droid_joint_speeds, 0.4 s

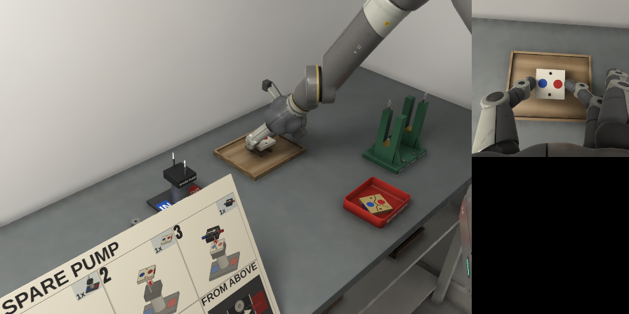R joints 60 57 19 98 18 -9 51, 592 -472 51, 51 -29 -81, -50 -87 0, 53, tips 0 -40 176, 30 109 169, 0 37 178, -30 110 169. Torso joints 832. Base. Camera 346 670 803, 22 -79 -57, -96 -29 3

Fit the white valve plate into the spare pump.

[-0.31, -0.46, -0.15, 0.33, 0.24, 0.05, 0.11, 0.74, 0.000, 0.000, 0.000, 0.000, -0.014, 0.007, 0.000, 0.000, 0.000, 0.000, -0.018, 0.010, 0.000, 0.000, 0.000, 0.000]
